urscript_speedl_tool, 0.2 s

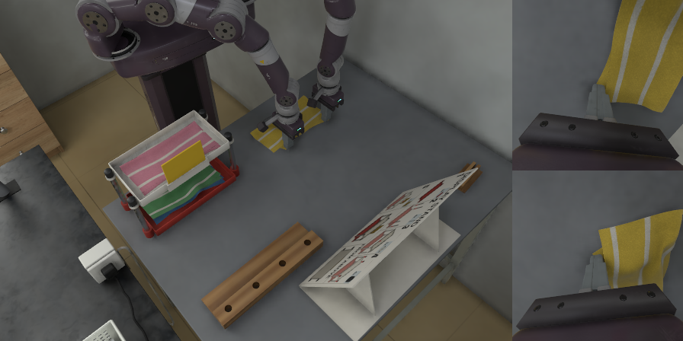R 19 1109 935, 0 100 0, -64 0 77, 0. L 149 1109 1045, 0 100 0, -65 0 76, 0. Base. Camera 1122, -6 80 60, 100 8 0

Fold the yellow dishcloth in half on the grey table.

speedl(in_tool([0.037, -0.011, 0.004, 0.00, 0.01, 0.22]), a=5) # right
rq_move(255) # right
speedl(in_tool([-0.011, 0.002, 0.002, 0.00, 0.00, 0.00]), a=5) # left
rq_move(255) # left
set_base([0.000, 0.000, 0.00])
